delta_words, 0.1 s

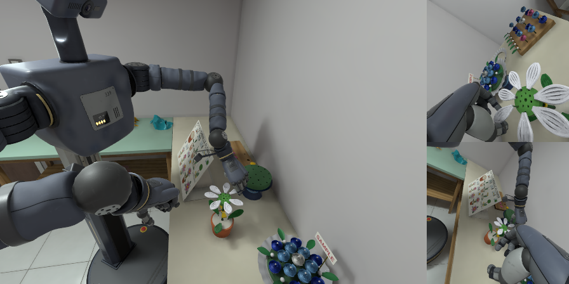R -119 398 296, 0 100 1, 38 -1 92, 17, tips 15 24 124, 16 69 125, 6 43 74, -10 40 66, -21 39 60. L 122 564 543, 32 94 9, -36 3 93, 11, tips 15 -27 125, 16 -64 126, 7 -43 71, -10 -40 63, -21 -39 57. Base. Camera 802, 2 53 85, 100 -5 0

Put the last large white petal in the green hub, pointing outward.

R right 0 open 1t500500500i500500500m500501499r500500500l500500500 L down 5 tipaway 0 close 11t500497499i500503499m500500500r500500500l500500500 B500500500
